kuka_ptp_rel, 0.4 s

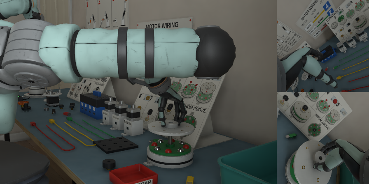R joints 75 76 -66 125 79 -97 118, 512 -247 114, 0 0 -100, 96 -29 0, 36, tips 13 13 105, 19 61 105, 4 61 105. L joints 84 95 -43 122 116 -98 82, 479 291 308, -1 0 -100, -100 0 1, 81, tips 13 10 103, 18 -89 104, 3 -90 105. Torso joints 183. Base. Camera -202 -724 339, 76 64 -16, 64 -76 0

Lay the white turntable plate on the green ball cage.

R: PTP_REL {A1 -1.07, A2 -0.70, A3 -0.40, A4 -0.47, A5 -1.74, A6 0.67, A7 0.07}
R: GRIP(20.8)
